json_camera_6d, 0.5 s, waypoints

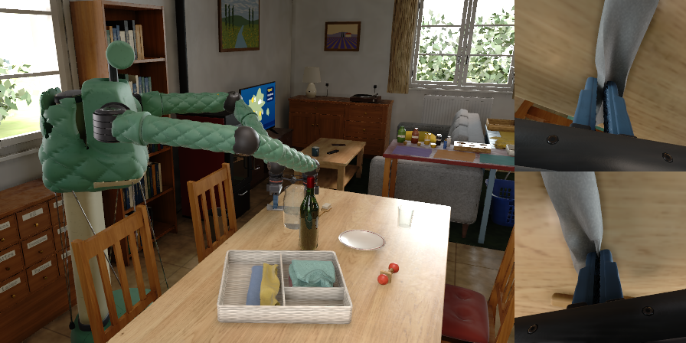R 253 180 2099, 0 96 27, 16 -26 95, 3. L 91 171 2124, -1 96 27, -17 26 -95, 9. Base. Camera 811, 0 -95 -30
{"right": {"position": [0.253, 0.180, 2.099], "rotation": [-0.986, -0.048, 0.157, 0.164, -0.264, 0.950], "gripper": 0.003}, "left": {"position": [0.091, 0.171, 2.124], "rotation": [0.986, 0.051, -0.161, -0.169, 0.261, -0.950], "gripper": 0.009}, "base": [0.000, 0.000, 0.000]}

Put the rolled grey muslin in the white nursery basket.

{"right": {"position": [0.253, 0.172, 2.097], "rotation": [-0.986, -0.046, 0.160, 0.167, -0.263, 0.950], "gripper": 0.005}, "left": {"position": [0.090, 0.165, 2.123], "rotation": [0.986, 0.052, -0.159, -0.168, 0.261, -0.951], "gripper": 0.005}, "base": [0.000, 0.000, 0.000]}
